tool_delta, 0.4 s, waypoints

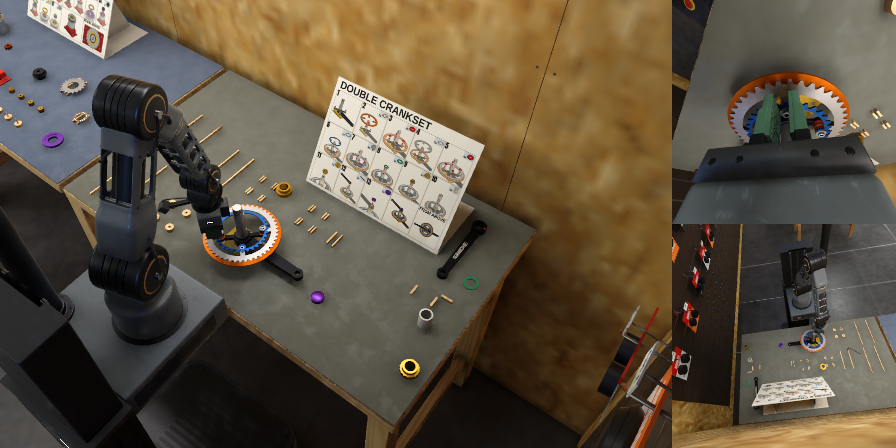R -301 1200 955, 0 100 0, -24 0 97, 14. Base. Camera 1273, 0 78 63, 100 0 0

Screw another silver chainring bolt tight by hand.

R496490500500500415500 B500500500
